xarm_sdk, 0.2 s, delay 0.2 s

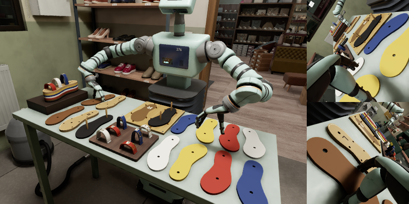R 361 -371 11, 5 0 -100, 17 99 1, 80, tips 12 -7 104, 18 86 105, 3 86 105. L 483 336 96, 7 -1 -100, 0 100 -1, 80, tips 13 7 104, 18 -85 105, 3 -86 105. Base. Camera 1151 446 473, -81 -44 -40, -49 87 3
right.set_servo_cartesian([360.8, -371.4, 10.8, 179.3, 2.7, 170.1])
right.set_gripper_position(848)
right.move_thumb(12.5, -7.1, 104.0)
right.move_index(17.9, 86.0, 105.1)
right.move_middle(3.4, 85.8, 105.0)
left.set_servo_cartesian([483.2, 336.4, 95.6, -179.4, 4.0, -179.8])
left.set_gripper_position(842)
left.move_thumb(12.6, 6.9, 104.4)
left.move_index(17.7, -85.4, 105.5)
left.move_middle(3.5, -85.6, 105.3)
base.move(0.0, 0.0, 0.0)

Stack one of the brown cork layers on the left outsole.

right.set_servo_cartesian([360.8, -371.5, 11.3, 179.4, 2.6, 170.1])
right.set_gripper_position(850)
right.move_thumb(12.6, -7.7, 104.0)
right.move_index(17.8, 86.0, 105.1)
right.move_middle(3.4, 86.4, 105.1)
left.set_servo_cartesian([483.1, 336.5, 97.3, -179.4, 4.1, -179.8])
left.move_thumb(12.8, 6.8, 104.7)
left.move_index(17.8, -85.6, 105.6)
left.move_middle(3.4, -85.7, 105.2)
